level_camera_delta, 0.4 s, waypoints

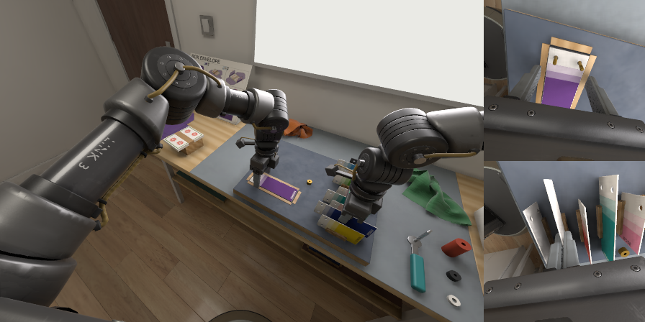R 291 480 268, 0 100 0, 55 0 83, 1. L 74 503 443, 0 100 0, 55 0 83, 71. Base. Camera 1350, 0 69 72, 100 0 0

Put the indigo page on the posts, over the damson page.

R492433508491506509499 L528440475516510485500 B500500500
